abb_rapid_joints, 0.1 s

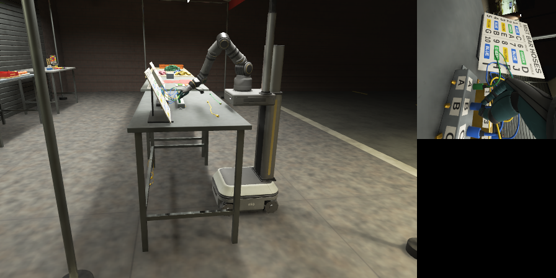R joints -32 42 -42 129 -33 -52 -7, 520 -18 882, 54 -31 -79, 66 74 16, 0, tips 10 33 103, 13 50 106, 6 37 58. Torso joints 577. Base. Camera 621 1943 1203, -15 -94 -31, -99 15 2
MoveAbsJ [-32.2,41.7,-41.9,128.8,-33.2,-52.5,-6.6], vmax, fine, tool0;
g_MoveTo 0.0;
Set_thumb [9.5,32.6,103.4];
Set_index [12.9,49.9,106.3];
Set_middle [5.8,36.6,58.1];
Set_torso [576.8];
Set_base [0.0,0.0,0.0];

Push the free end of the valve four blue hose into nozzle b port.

MoveAbsJ [-31.9,42.8,-41.5,128.2,-33.3,-52.3,-6.4], vmax, fine, tool0;
Set_thumb [13.2,33.1,103.3];
Set_index [14.0,43.6,104.5];
Set_middle [5.3,36.6,58.7];
